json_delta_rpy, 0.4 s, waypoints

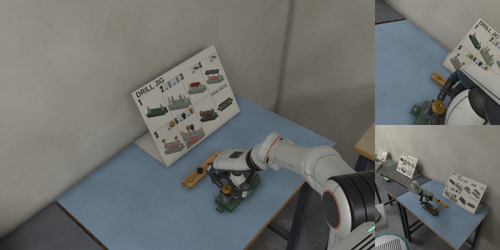R 569 -64 65, 0 1 -100, 94 34 0, 19, tips 24 38 154, 25 93 156, 9 64 91, -14 60 81, -32 60 74. Base. Camera -98 388 1082, 67 -32 -67, -47 -88 -4

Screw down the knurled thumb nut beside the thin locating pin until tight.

{"arm": {"position": {"x": -10.0, "y": -7.8, "z": 2.3}, "thumb": {"thumb_x": 0.0, "thumb_y": -0.2, "thumb_z": 0.0}, "index": {"index_x": -0.5, "index_y": 1.0, "index_z": 1.0}, "middle": {"middle_x": -1.0, "middle_y": -1.5, "middle_z": 13.0}, "ring": {"ring_x": 0.6, "ring_y": -2.0, "ring_z": 9.0}, "little": {"little_x": 1.5, "little_y": -5.1, "little_z": 9.2}}, "base": {"forward": 0.0, "left": 0.1, "turn_left": 0.0}}
